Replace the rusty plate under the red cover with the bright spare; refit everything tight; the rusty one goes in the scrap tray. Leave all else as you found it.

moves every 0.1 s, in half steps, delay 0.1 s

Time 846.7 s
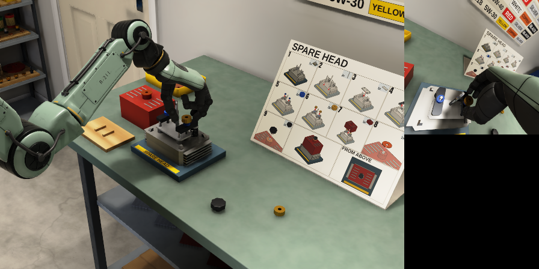C532 R489660530500600500595500531033t520530649i531583650m508583650r486548578e415635453

R500440500t500498500i500501500m500501500r500500501
R510450491500496500500
R523470477500490500500
R541494460501484502500
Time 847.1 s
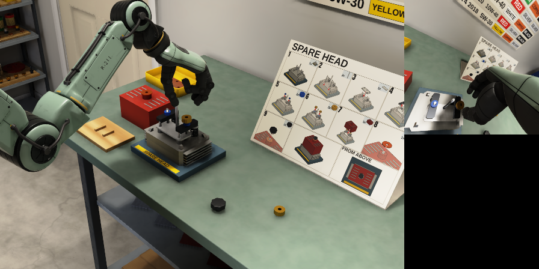C532 R492649528501600500594500534036t519528649i531584650m508583650r486548579e418633454

R559512441501478502500
R567526431500476500500
R569536430500476500500
R569542430500474500500
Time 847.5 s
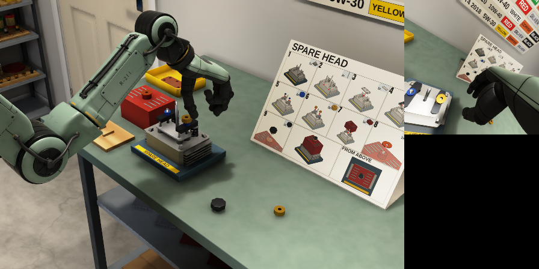C532 R506655514499600500586501551036t519528649i531584650m508584650r486548579e423635445

R569540432502474499500
R567542433501476498500
R567544431499476498500
R567544431500474500500
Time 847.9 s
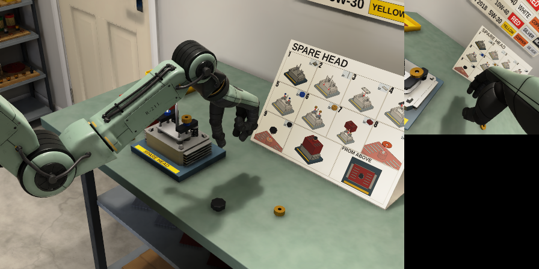C532 R521664499500600500574500567036t519528649i531584650m508584650r486548579e430635437

R567546433500474500500
R566550435500476500500
R564550436501476498500
R557550442501476498500
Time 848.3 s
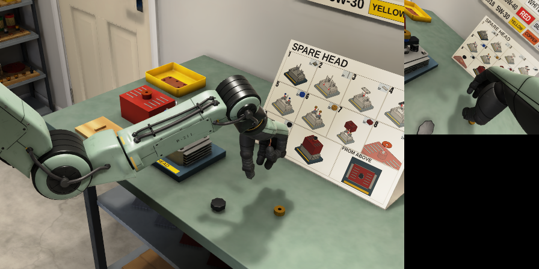C532 R535675484500600500560500580036t519528649i531584650m508584650r486548579e441630431

R547552450500478500500
R532546465499484498500
R520538480499490498500
R508522492499494498500
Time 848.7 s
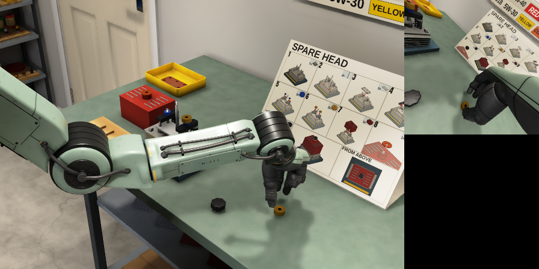C532 R543686476499600500548500587036t519528649i531584650m508584650r486548579e450624427

hold
R498500501500500500500
hold
R500502500
